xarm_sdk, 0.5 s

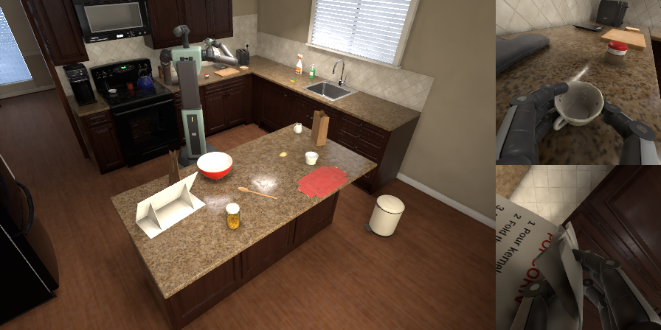R 721 -175 1441, 82 57 -1, -43 64 64, 1, tips 0 -8 143, 23 -4 145, 0 11 151, -23 -6 144. L 730 79 949, 82 -42 -38, -45 -89 2, 54, tips 0 37 144, 23 -23 145, 0 -35 147, -23 -28 146. Base. Camera -3154 -436 2303, 81 -5 -59, -7 -100 0
right.set_servo_cartesian([721.1, -175.1, 1440.5, 91.1, 49.9, 125.4])
right.set_gripper_position(7)
right.move_thumb(0.0, -8.2, 143.1)
right.move_index(23.0, -3.7, 144.9)
right.move_middle(0.0, 10.6, 150.5)
right.move_ring(-23.0, -6.0, 143.6)
left.set_servo_cartesian([730.5, 79.1, 948.5, 177.5, -67.8, -24.4])
left.set_gripper_position(362)
left.move_thumb(0.0, 36.6, 144.4)
left.move_index(23.0, -23.2, 145.3)
left.move_middle(0.0, -34.9, 146.9)
left.move_ring(-23.0, -28.0, 146.1)
base.move(0.0, 0.0, 0.0)

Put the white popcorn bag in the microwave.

right.set_servo_cartesian([721.6, -175.1, 1440.4, 91.3, 49.9, 125.5])
right.set_gripper_position(1)
right.move_thumb(0.0, 1.0, 139.1)
right.move_index(23.0, -6.2, 143.7)
right.move_middle(0.0, -6.8, 143.1)
right.move_ring(-23.0, -7.0, 143.0)
left.set_servo_cartesian([730.9, 79.4, 950.3, 177.3, -67.8, -24.1])
left.set_gripper_position(262)
left.move_thumb(0.0, 27.2, 142.9)
left.move_index(23.0, -23.3, 145.4)
left.move_middle(0.0, -23.9, 145.1)
left.move_ring(-23.0, -23.0, 145.2)
base.move(-0.1, 0.0, 0.0)
